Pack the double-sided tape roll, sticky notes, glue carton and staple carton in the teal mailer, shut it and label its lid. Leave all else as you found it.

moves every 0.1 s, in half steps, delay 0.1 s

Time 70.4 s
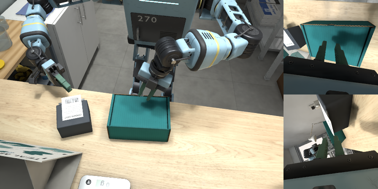C549 R430670399573520434494597522018e381632507 L504657382470595497591528469025e593614412

R511506467e506512471 L580478440484492476500
R510502469500502500482 L577480439483492475500
R504500480 L565482450486492478500e508472503
R500500494500500500500 L548486463491494484500e507476505
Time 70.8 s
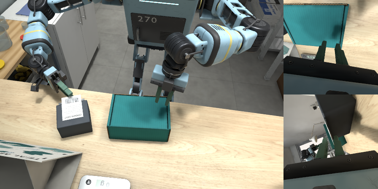C549 R432672393572517433495598519011e382637501 L520651369487598485596508473025e596608412

L525492480495496491500
hold
hold
hold
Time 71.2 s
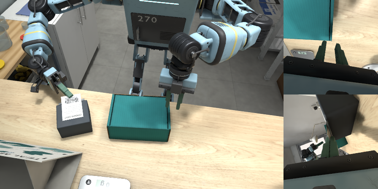C549 R432672392573516433495598519000e383637500 L526650364495598480597500476025e597605413

R499482499
R500462497 L500500500
R499444499
R501440504
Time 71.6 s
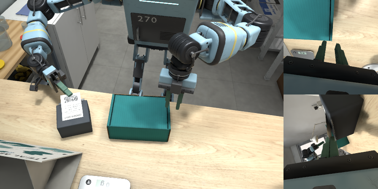C549 R432669392573517433495598519000e382635501 L526650364495598480597500476025e597605413

R516430509500502500500
R535430512500506500500
R562454501500510500500
R589484488500512500500
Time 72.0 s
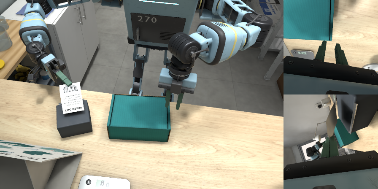C549 R436654393571517432495598520000e380629504 L526649364495598480597500476025e597605413

R602500482500512500500
R602502482500512500500
R600500483499514499500
R600500483499514499500
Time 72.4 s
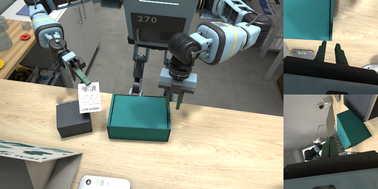C549 R456652390565517426497598520000e382629496 L526650364495598480597500476025e597605413

R600504483500514500500e528494417
R600504483501514501500e538504413
R599504485501514501500e546510411
R596502485500514500500e556514410
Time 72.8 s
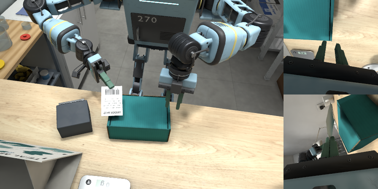C549 R477653387557517419499598520000e388628478 L526650365495598480597500476025e597605413

R582504486500512500500e554514422
R562500488500510500500e545510442
R533500495
R510500499
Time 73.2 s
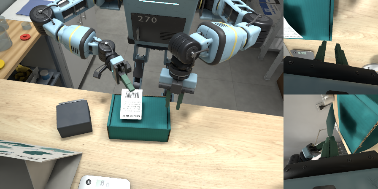C549 R495653384549517415501598520000e399630462 L526650364495598480597500476025e597605413

hold
hold
R500518497 L473514500
R500536494 L445526498
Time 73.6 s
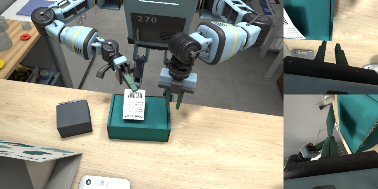C549 R496653384549517414501598520000e400631461 L526649365495598480597500476025e597605413

R499542499 L422538500
R498534504 L411542499
R501530510 L406544500e408518504
R501528510 L409544500e409516512
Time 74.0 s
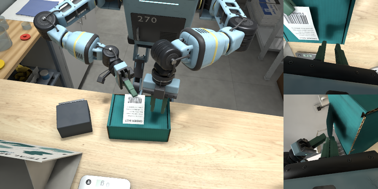C549 R496660383549517414501598520000e401636462 L514655364495598481597500476025e583609412

R501518507 L425536500
L443530499
L470524500
L490522501
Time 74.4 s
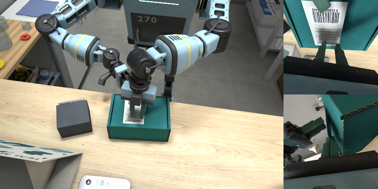C549 R496665385549517414501598520000e401639463 L496664364495598481597500476025e565612414

L499520499
L500518500
L500512500
hold
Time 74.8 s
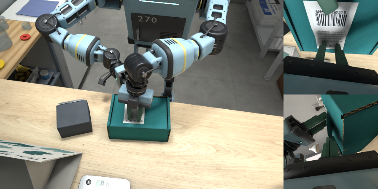C549 R497664385549517414501598520000e401639463 L494668364495598480597500476025e564614414

hold
hold
R500500500500500500512 L500506500
R500498503 L500504500
